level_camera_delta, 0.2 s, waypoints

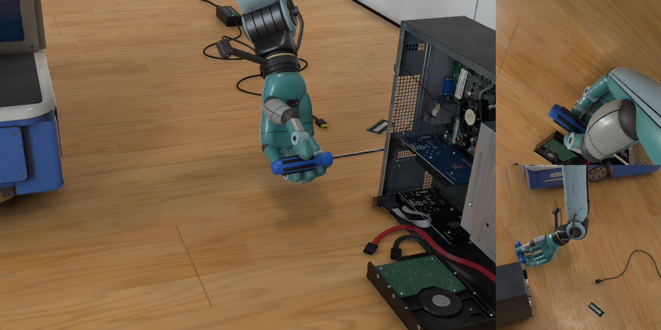R 93 483 915, 35 13 -93, -12 99 10, 18, tips 18 38 148, 25 75 149, 4 74 149, -15 71 144, -33 70 130. Camera 573, 1 47 88, 100 -3 0

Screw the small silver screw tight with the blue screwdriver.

R501500501487499496484t499514496i500492498m501496498r500499500l500500500
